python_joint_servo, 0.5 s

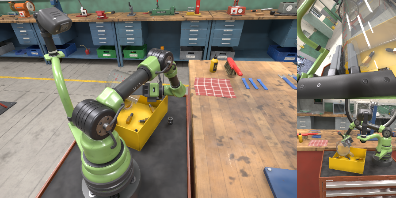R joints -15 72 79 10 132 10, 223 215 134, -76 65 -2, 55 62 -56, 9. Camera -64 -323 504, 46 69 -57, 81 -58 -4
arm.servo_j([-0.269, 1.261, 1.377, 0.182, 2.311, 0.169])
arm.gripper.move(0.009)

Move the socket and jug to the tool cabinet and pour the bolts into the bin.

arm.servo_j([-0.335, 0.881, 1.636, 0.329, 1.952, 0.466])
arm.gripper.move(0.000)
